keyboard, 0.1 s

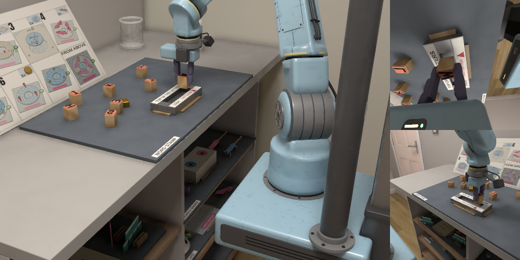R -17 502 1361, 0 100 0, 90 0 -43, 28. Camera 573, 0 44 90, 100 0 0

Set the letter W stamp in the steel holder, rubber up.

> f2 w1 x28
